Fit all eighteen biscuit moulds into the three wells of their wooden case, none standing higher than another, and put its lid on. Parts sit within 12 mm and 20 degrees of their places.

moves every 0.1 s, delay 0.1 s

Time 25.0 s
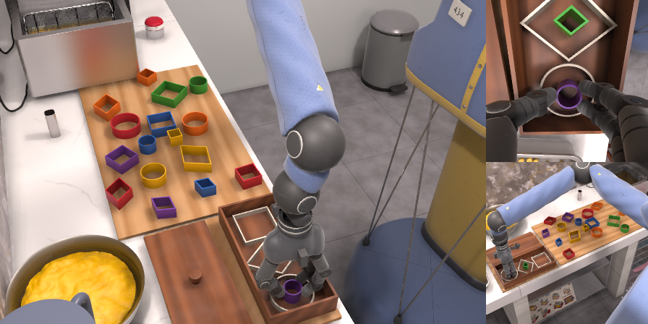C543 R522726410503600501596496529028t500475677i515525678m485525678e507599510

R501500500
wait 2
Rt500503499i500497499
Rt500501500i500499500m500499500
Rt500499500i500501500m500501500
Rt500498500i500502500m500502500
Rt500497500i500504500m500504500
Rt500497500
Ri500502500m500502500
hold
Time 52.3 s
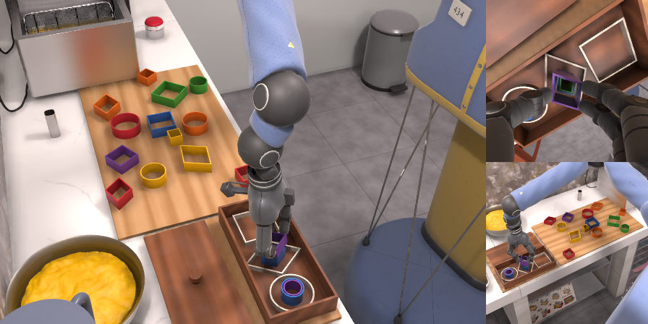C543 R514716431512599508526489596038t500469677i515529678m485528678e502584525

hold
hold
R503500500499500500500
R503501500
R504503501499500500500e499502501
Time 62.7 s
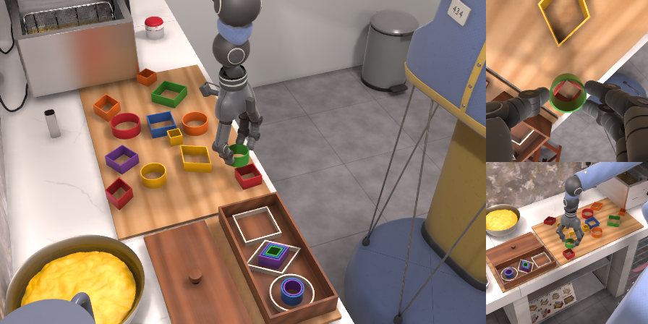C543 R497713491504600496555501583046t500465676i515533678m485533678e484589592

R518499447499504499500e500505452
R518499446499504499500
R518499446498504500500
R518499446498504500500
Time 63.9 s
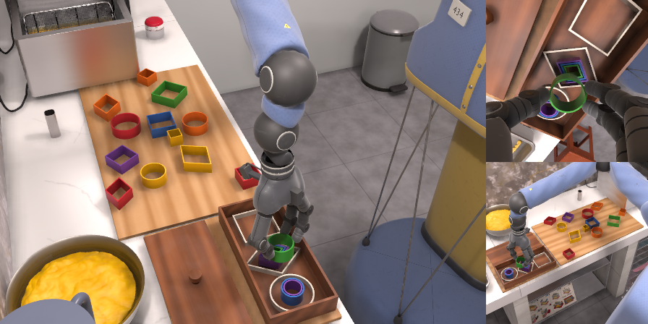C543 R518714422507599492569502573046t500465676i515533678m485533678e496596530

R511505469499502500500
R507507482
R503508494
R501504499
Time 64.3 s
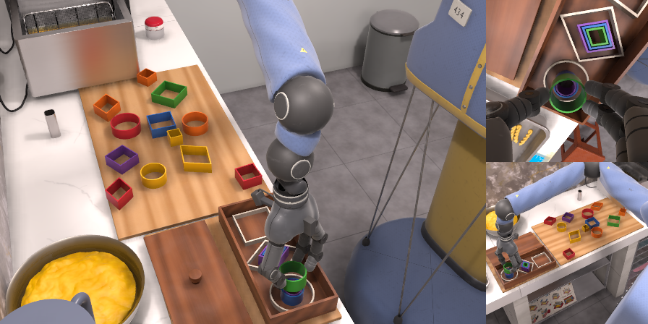C543 R522716411507599491571501571046t500465676i515533678m485533678e499599522

hold
R502499500
hold
hold
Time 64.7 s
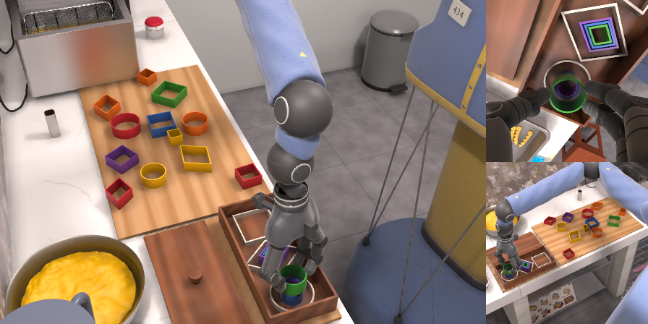C543 R522717411507599491570502571046t500465676i515533678m485533678e499600522

hold
R500500500499500500500
R500500500499500499500
R501502500
R502503499
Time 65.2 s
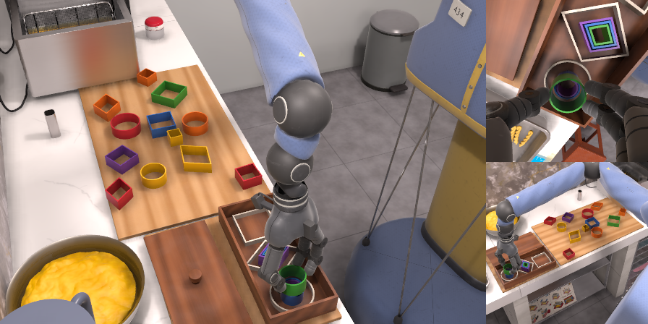C543 R521718411508599490571502571046t500465676i515533678m485533678e498601523

R502504497502500501500
R502504496505500502500
R503505496507500503500
R503507496508500503500
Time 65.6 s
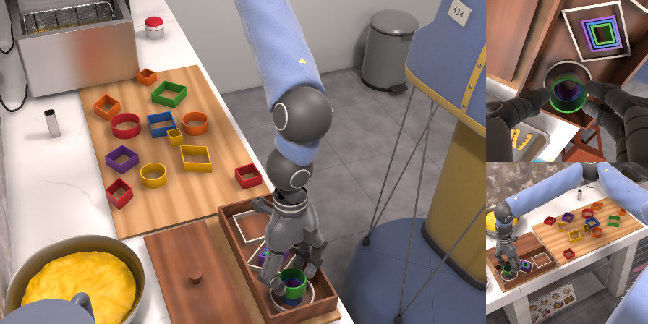C543 R522720410507600493571500571046t500465676i515533678m485533678e500601519

R502510498506500503500
R501511499503500502500
R501509501
R501506501
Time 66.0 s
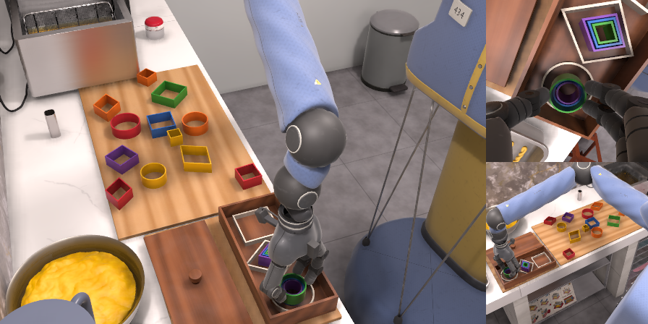C543 R522724409503600501571497571046t500465676i515533678m485533678e505602511

hold
hold
hold
R501499499501500500500t500502500i500499500m500498500
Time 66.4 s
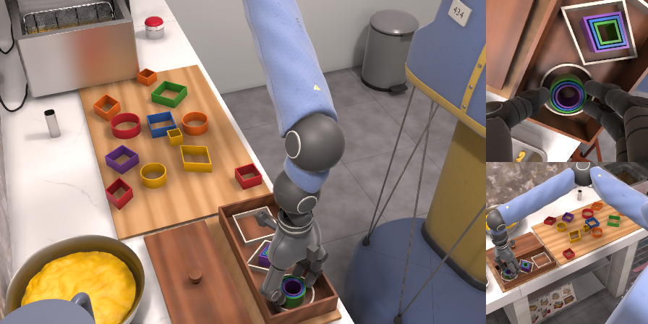C543 R522726410503600501571497571046t500465676i515533678m485533678e505603511

Rt500499500i500499500m500499500
Rt500498500i500502500m500502500
Rt500497500i500503500m500503500
Ri500503500m500503500
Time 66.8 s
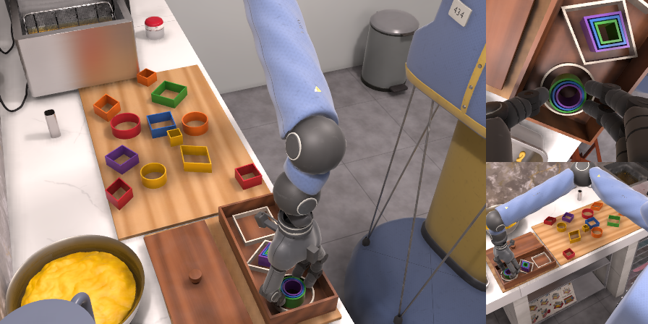C543 R522726409504600502571496571049t500463676i515534678m485534678e506603510

Rt500499500i500503500m500503500
hold
Ri500501500
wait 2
R501493500t500494500i500506500m500506500
R500487501
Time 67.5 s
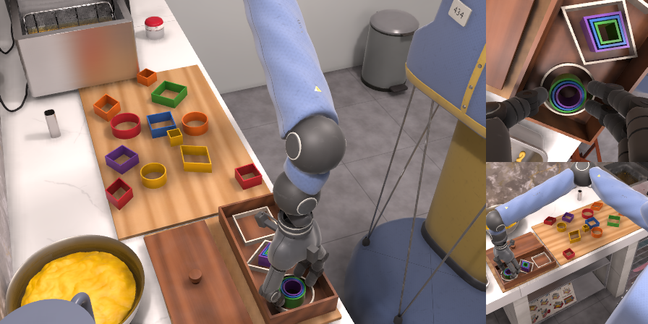C543 R522726409504600502571496571054t500461676i515538678m485538678e506603510

R494479506t500495500
R485477512
R471482522e488487523
R460491530e484491529
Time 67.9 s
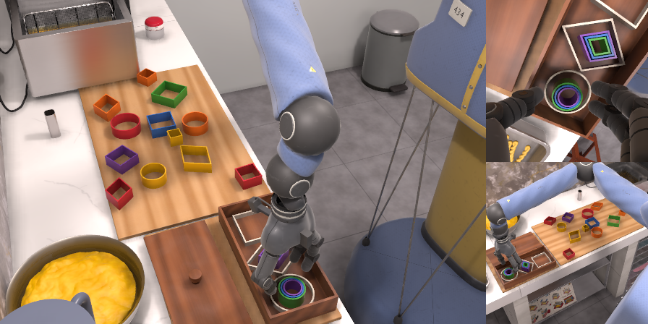C543 R517718413503600502571496571065t500456676i515543678m485543678e504598514

R456497533
R456499533
R456498533500501501500
R456498533
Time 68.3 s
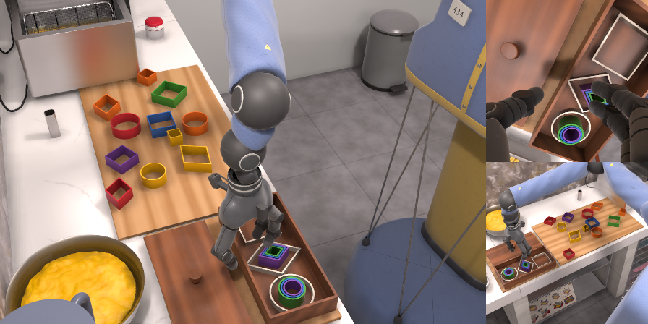C543 R498717427503600502571496571065t500456676i515543678m485543678e497595528

R456499533
R456499532e490498526
R455499533
R455498533
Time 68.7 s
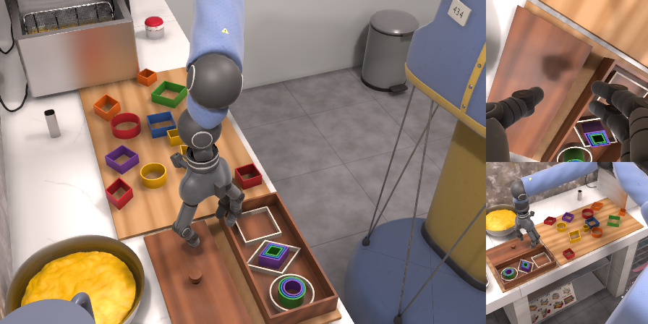C543 R479717441503600501571497570065t500456676i515543678m485543678e492594541

R456499533
R456499533500501501500
R456499533
R456498532e495501516
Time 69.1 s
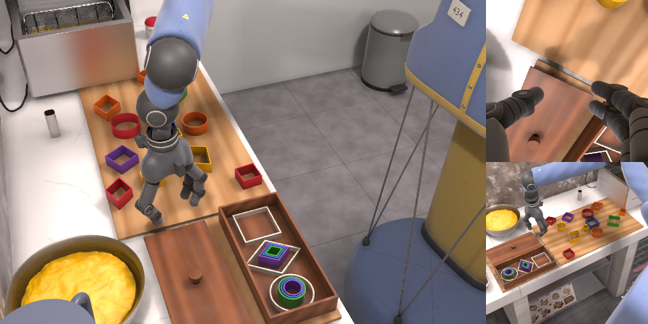C543 R459717456502600501572497570065t500456676i515543678m485543678e488594553

R456498532e496501514
R456498532e496503513
R457500532500501501500e496506511
R461502529
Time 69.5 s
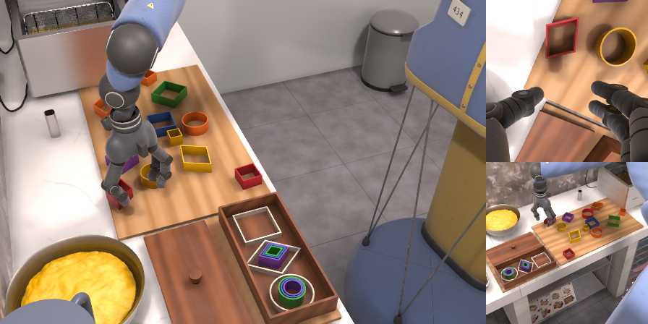C543 R437717472502600501572497569065t500456676i515543678m485543678e485594562

R468505524
R477508518
R487510510
R495509505
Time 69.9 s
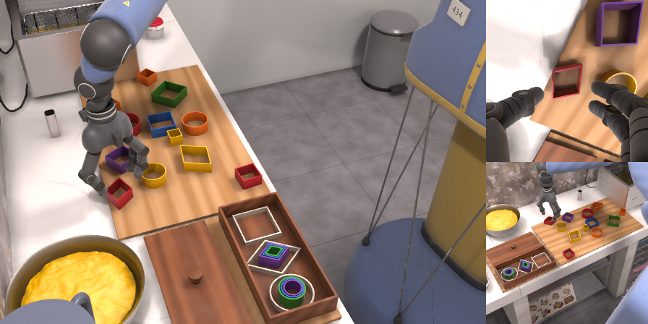C543 R427720480502600501572498569065t500456676i515543678m485543678e484596565

R500504501
hold
hold
hold
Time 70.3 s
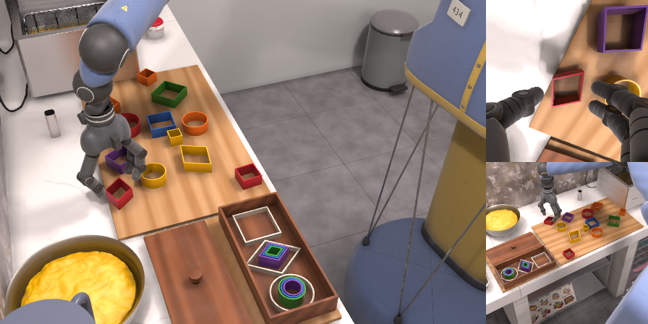C543 R426722480502600501572498569065t500456676i515543678m485543678e484598565

R501502500t500504500i500496500m500496500
R501505500t500505500i500495500m500495500
R502510500t500505500i500495500m500495500
R502511500t500505500i500495500m500495500
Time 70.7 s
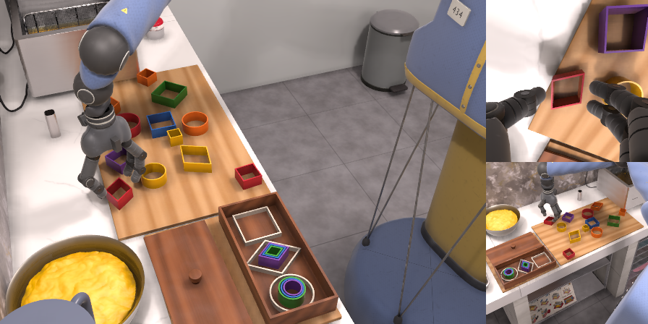C543 R426724480502600501572498569058t500459676i515540678m485540678e484599565

R502510500t500505500i500495500m500495500
R501506500t500505500i500495500m500494500
Rt500505500i500495500m500494500
Rt500500501i500495500m500494500
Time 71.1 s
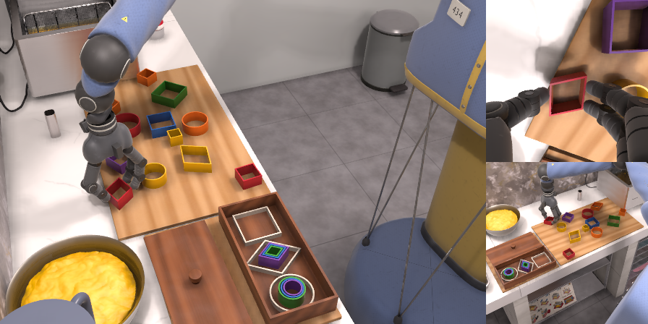C543 R426728480502600501572498569048t500465677i515535678m485534678e483602565

Rt500502499i500498499m500498499
Rt500505499i500498499m500498499
hold
Rt500506499i500497500m500497500
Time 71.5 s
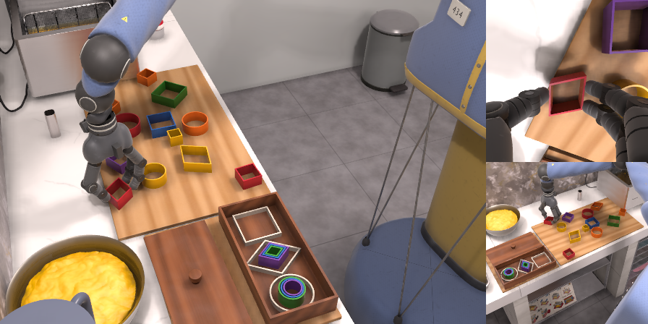C543 R426728480502600501572498569046t500465677i515534678m485533678e483602565

Rm500496499
hold
hold
R501493499
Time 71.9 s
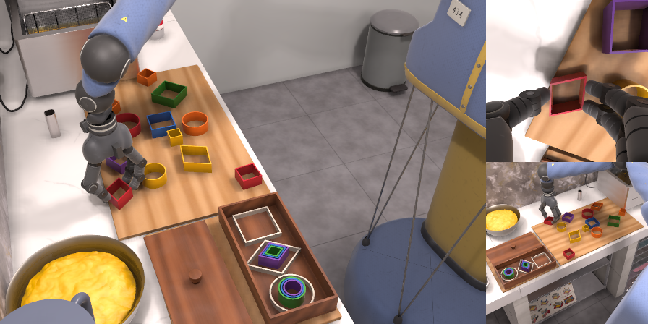C543 R426728480502600501572498569045t500466677i515534678m485533678e483602565

R502487499
R505476498500503500500
R509469496501507499500
R521469489501512499500
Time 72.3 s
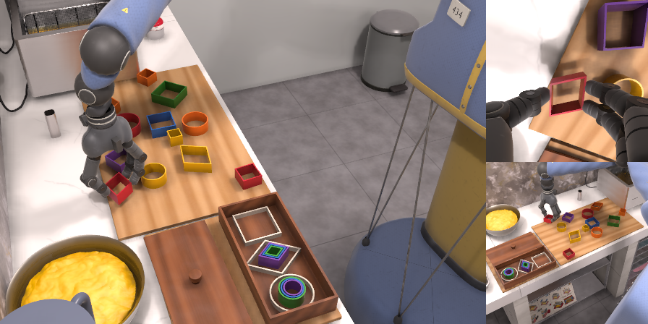C543 R427720480502600501575497566045t500466677i515534678m485533678e484597566

R533476481501516499500
R541487478501518498500e502498491
R542494477502518498500
R544497476502518498500
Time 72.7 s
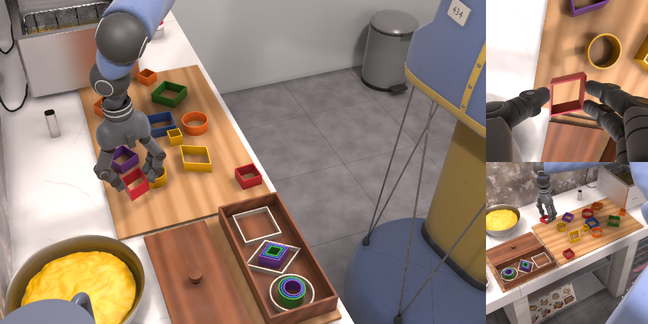C543 R440713472504600502588496548045t500466677i515534678m485533678e485595565

R544498475501518498500e502503486
R544499477501518498500e505495482
R544498477502518498500
R544499476502518499500
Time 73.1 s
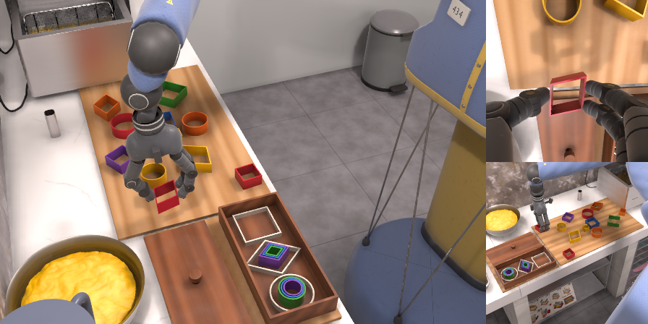C543 R459713462507600502597493523045t500466677i515534678m485533678e486593560

R543499476501518499500e505499481
R543499477502518498500e507495480
R543497476502518498500
R543499476502518499500e504508480
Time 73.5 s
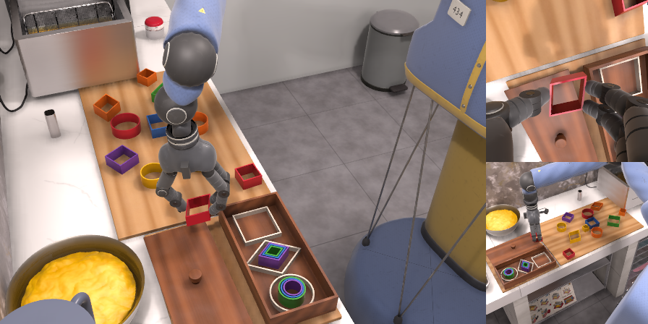C543 R477713452510599503599490496045t500466677i515534678m485533678e488592553

R543499476502518499500e508498478
R544499476502518498500e509497477
R544498476502518498500
R542500478502517499500
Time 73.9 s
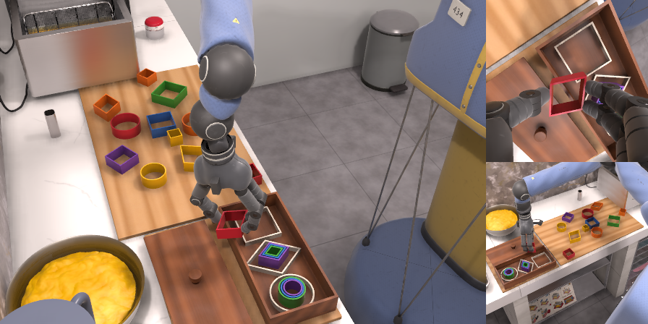C543 R495713441512599503595489469045t500466677i515534678m485533678e491592544

R539501479502516499500
R533503482502514499500e508505478
R527504485502511499500e510496480
R515505492501506500500e506498488
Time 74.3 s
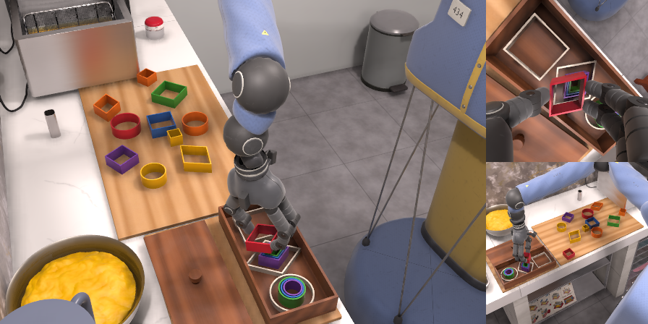C543 R510715433514599503585489449045t500466677i515534678m485533678e494595535

R507506497e501505495
R501505500e499506499
hold
hold
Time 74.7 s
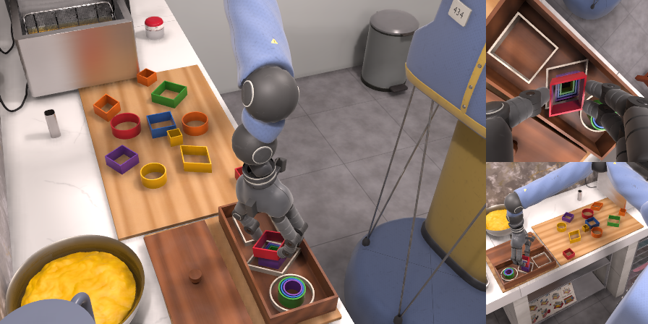C543 R512717432515599503583490446045t500466677i515534678m485533678e495594532

hold
R503499500500500499500
R503500500
R504502501
R505504501
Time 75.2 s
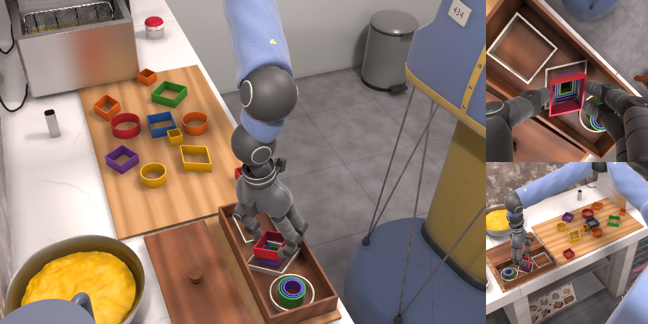C543 R513717432516599503583489446045t500466677i515534678m485533678e495595532

R506505502500500502500
R506505502499500505500i500496499
R504506501497500507500
R502508501497500508500
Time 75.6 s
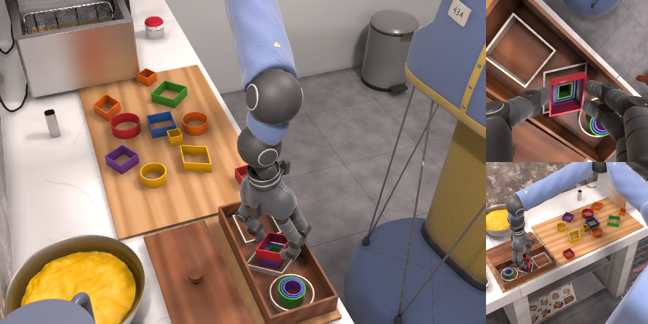C543 R515720432511599502584492446045t500466677i515533678m485533678e495596533

R500510501498500506500
R500511500499500503500
R500509499
R501506499499500501500
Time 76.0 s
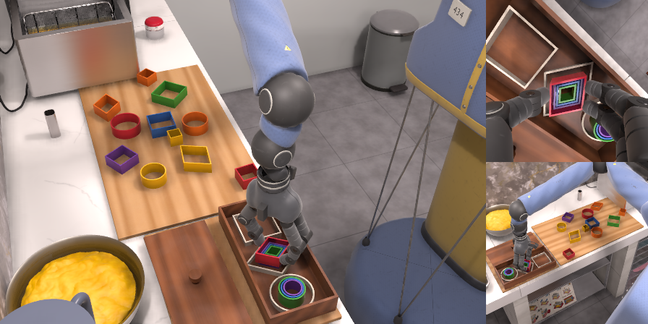C543 R514725433504600500584496446045t500466677i515533678m485533678e494597533

R502503500
hold
hold
hold
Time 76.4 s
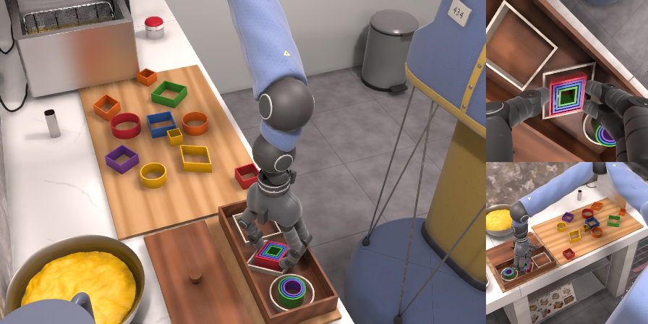C543 R514726433504600499584496446045t500466677i515533678m485533678e494598533

Rt500503499i500497499m500498500
Rt500501500i500499500m500499500
Rt500499500i500501500m500501500
Rt500498500i500502500m500502500
Rt500497500i500504500m500504500
Ri500503500
Rt500498500m500502500
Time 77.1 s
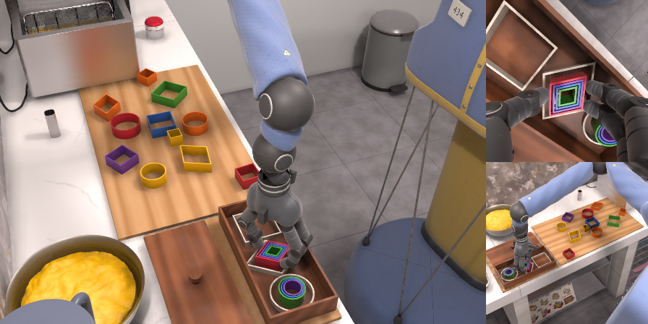C543 R514726433504600499584496446051t500463677i515536678m485536678e494598533

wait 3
R501493500t500492500i500508500m500508500
R500487501t500490500i500510500m500510500
R495479505e500487507
R487476512e498483514
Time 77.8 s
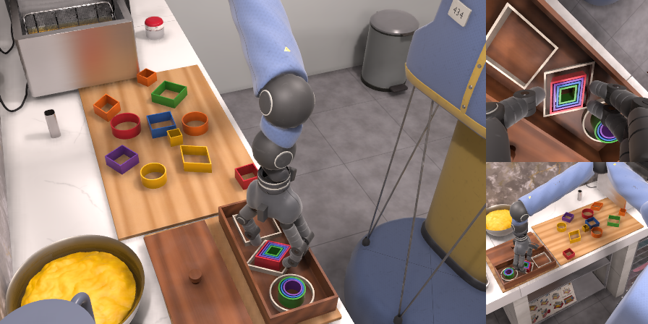C543 R514723433504600499584496446068t500454677i515545678m485545678e494595535

R474480523
R464490533501499500500
R460497537
R459498536500499500500e489498537
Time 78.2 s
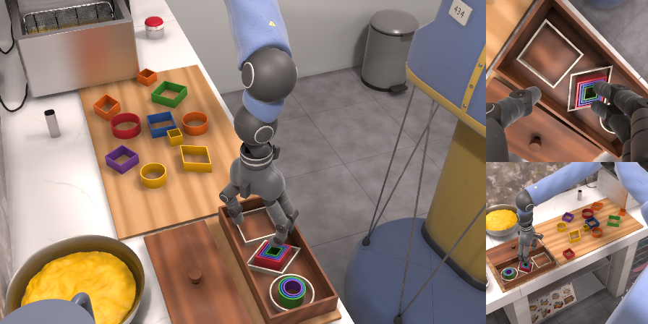C543 R504716442503600499584497446073t500452677i515547678m485547678e491591544

R459499537500499501500e491497536
R460498537500499501500e492497534
R461499537e493498533
R459499537500499501500
